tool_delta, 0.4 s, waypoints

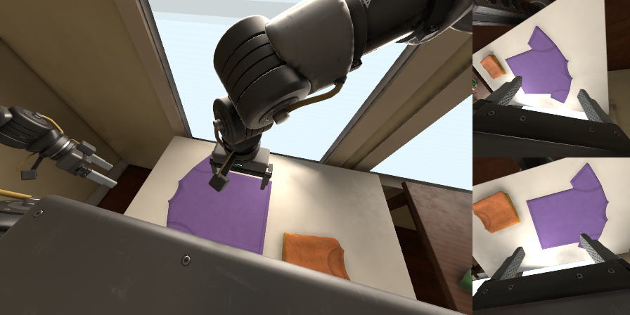R 10 369 194, 0 100 0, -97 0 25, 110. L -408 445 252, 41 91 -6, -63 33 70, 110. Base. Head 14 54. Camera 785, 0 81 58, 100 0 0

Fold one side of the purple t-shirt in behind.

R500500500 L559478614518487550500 B500500500
